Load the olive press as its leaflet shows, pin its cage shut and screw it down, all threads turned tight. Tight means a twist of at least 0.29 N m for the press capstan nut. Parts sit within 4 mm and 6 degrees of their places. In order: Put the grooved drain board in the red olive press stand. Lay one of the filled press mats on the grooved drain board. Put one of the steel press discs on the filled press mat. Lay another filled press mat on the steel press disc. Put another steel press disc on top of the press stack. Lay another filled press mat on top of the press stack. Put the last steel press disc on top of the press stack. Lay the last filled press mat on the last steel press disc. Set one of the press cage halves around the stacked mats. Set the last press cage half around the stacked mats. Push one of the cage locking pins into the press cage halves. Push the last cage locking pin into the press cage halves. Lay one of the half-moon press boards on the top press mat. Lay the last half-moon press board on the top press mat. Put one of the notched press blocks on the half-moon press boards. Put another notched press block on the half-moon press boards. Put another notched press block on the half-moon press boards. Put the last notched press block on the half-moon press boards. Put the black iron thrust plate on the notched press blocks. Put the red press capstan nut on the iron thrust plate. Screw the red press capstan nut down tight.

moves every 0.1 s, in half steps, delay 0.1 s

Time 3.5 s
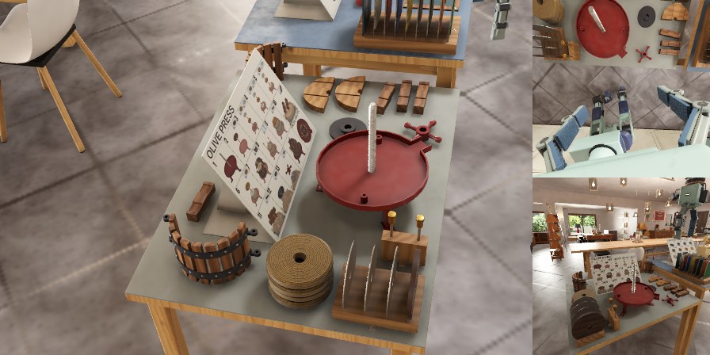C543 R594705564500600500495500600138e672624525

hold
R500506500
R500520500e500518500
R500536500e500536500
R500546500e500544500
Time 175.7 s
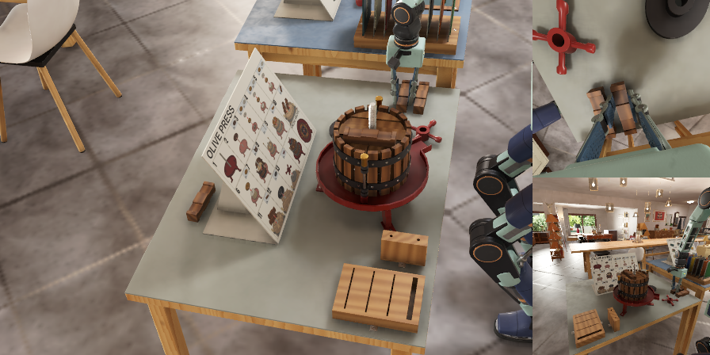C543 R566811640500600500404500527027e597661620

R499476498
R498450494500504500500
R491422480500514500500
R484404463499522498500
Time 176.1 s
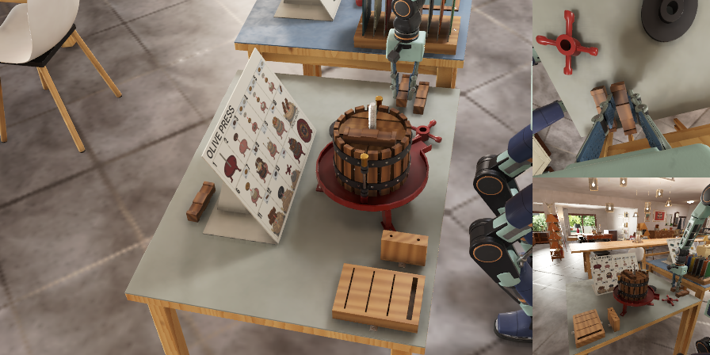C543 R565801638500600500405500531027e603655615

R475396447499532496500
R470396436499538496500
R464402428498544497500
R463406423495548496500
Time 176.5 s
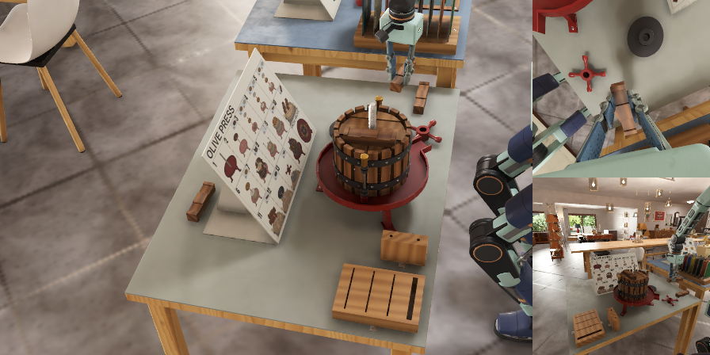C543 R559779625501600499417502556027e615646602

R463412419495550496500
R460416415497550495500
R456420409498554497500e516494464
R454428406496558498500e509498464
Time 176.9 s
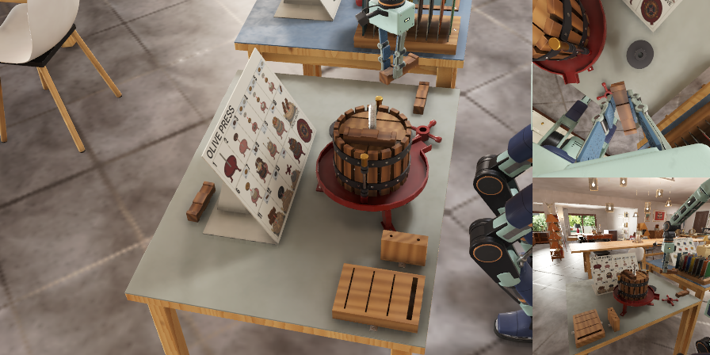C543 R551761607503600496444505583027e621643595

R453436401494560499500
R451444398493562500500
R450458396493564500500
R450474396493564500500
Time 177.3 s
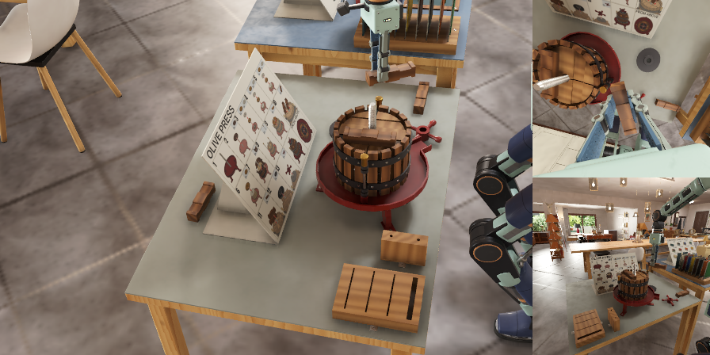C543 R541749585501600492487509599027e621644588

R453494401494558499500
R460514415496550501500
R473528448497534502500
R486532473497518502500
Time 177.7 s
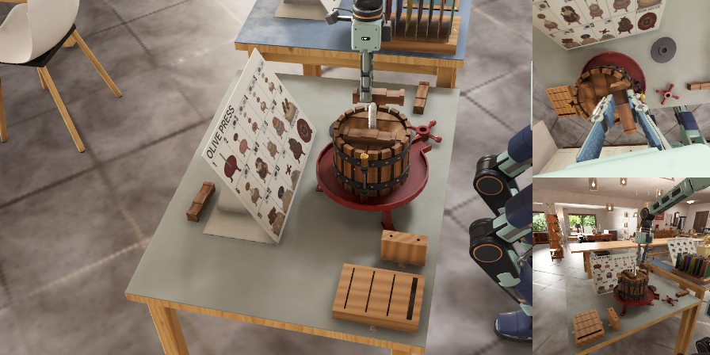C543 R532751567498599489523511597027e615648580

R494520492497506502500
R499506498498502501500
hold
hold
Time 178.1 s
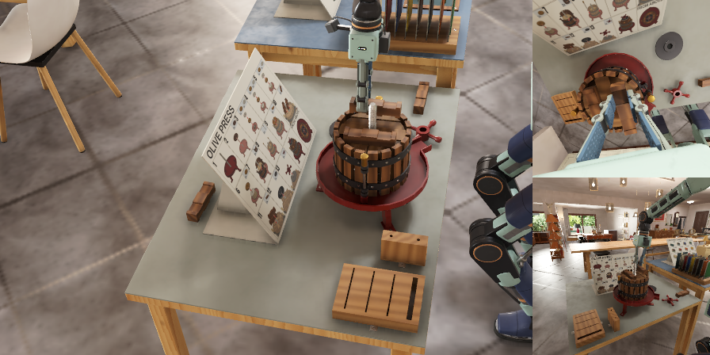C543 R532753566497599488526512596027e615648580

hold
R497508492
R495516482499500498500
R494522485
R498520497
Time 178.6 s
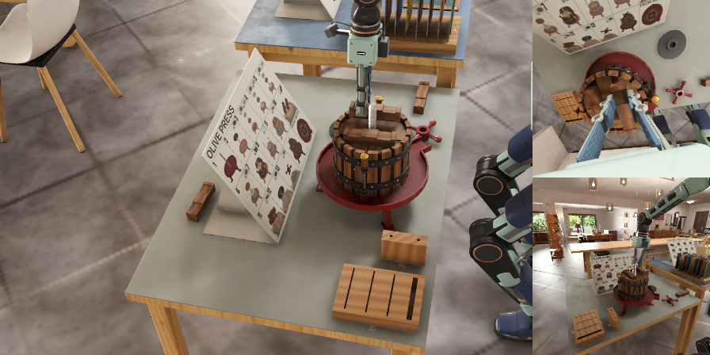C543 R531756564498599488526512596027e612650578

R501516502
R500512500
R500508500
R501504502
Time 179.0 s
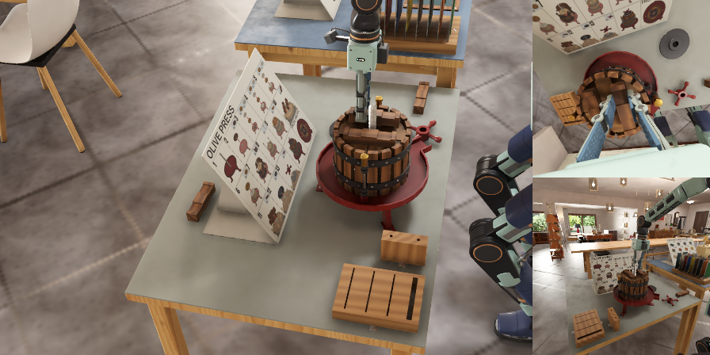C543 R531759564498599488526512596027e612650578

R502502503502500499500
R501500502504500499500e501502487
R500502500509500499500
R499502498512500496500
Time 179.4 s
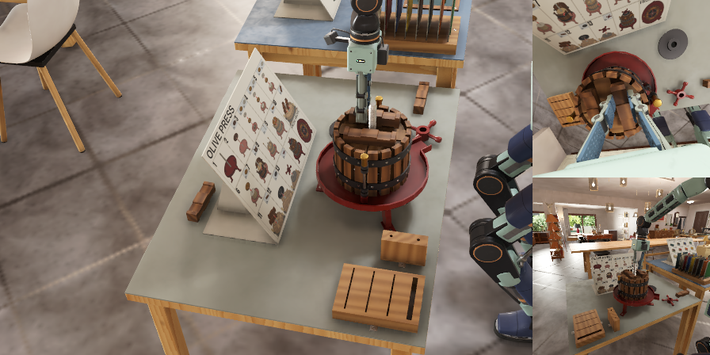C543 R531759564498600491526509596027e611651576

R498502497514500495500
R497504495512500496500
hold
R502500499503500500500
